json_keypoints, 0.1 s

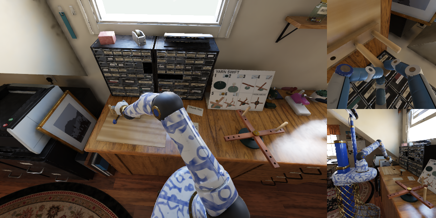R 472 614 121, 47 68 -56, 33 45 83, 8, tips 0 -5 131, 14 6 146, -14 6 146. Base. Camera 14 171 785, 61 16 -78, 26 -97 0
{"arm": {"points": [416.4, 531.7, 188.8, 467.8, 607.6, 110.1, 476.9, 620.1, 132.9], "thumb": [0.0, -5.5, 131.3], "index": [13.8, 5.6, 145.7], "middle": [-14.0, 5.6, 146.2]}, "base": [0.0, 0.0, 0.000]}

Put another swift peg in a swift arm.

{"arm": {"points": [419.4, 522.7, 208.7, 472.0, 600.2, 133.0, 478.6, 609.3, 149.6], "thumb": [0.0, -5.7, 131.5], "index": [7.4, 4.0, 142.8], "middle": [-7.7, 4.3, 143.9]}, "base": [0.1, 0.1, 0.000]}
